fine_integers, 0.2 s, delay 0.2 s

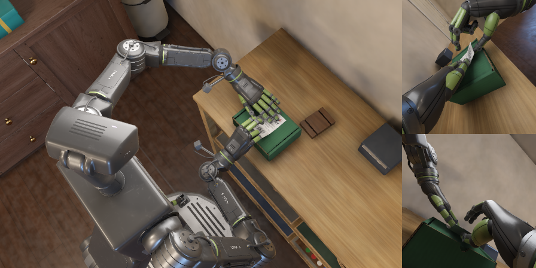R 475 4 102, 91 4 -42, 41 2 91, 30, tips 15 21 124, 24 66 125, 7 66 125, -10 41 63, -22 40 57. L 528 88 31, 8 -18 -98, -12 97 -19, 31, tips 55 -104 75, 27 -144 97, 5 -155 100, -18 -144 98, -40 -123 85. Base. Camera 129 -442 1450, 13 37 -92, 78 -61 -14
47537,415,10248,14870,15555,9937,2954,1517,2131,12422,2358,6557,12492,658,6612,12536,-1028,4067,6252,-2197,4014,5693,52754,8765,3135,-2018,30560,-2809,3068,5509,-10361,7479,2689,-14388,9663,482,-15469,10034,-1779,-14437,9802,-4004,-12306,8483,0,0,0

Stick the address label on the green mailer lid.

47142,345,10265,14879,15561,9937,2509,1539,2641,12390,2355,6566,12490,653,6587,12502,-1026,4058,6527,-2094,3979,5897,52610,9025,2327,-2029,30713,-2159,1522,5464,-10384,7498,2684,-13860,10176,282,-14590,10952,-1681,-14351,9835,-4012,-12302,8488,8,3,2
